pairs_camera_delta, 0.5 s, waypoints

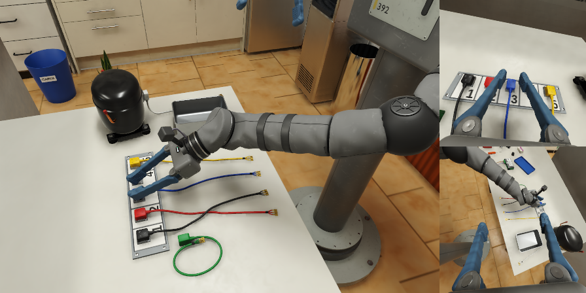R 114 -300 681, -17 98 5, -95 -15 -28, 124. L -196 92 713, -83 52 20, -27 -68 68, 31. Camera 623, 1 -71 -71

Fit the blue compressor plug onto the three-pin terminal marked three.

L: position x=+0 y=-1 z=-1 rotation rx=+0.3 ry=+1.1 rz=-1.2 grip=-31
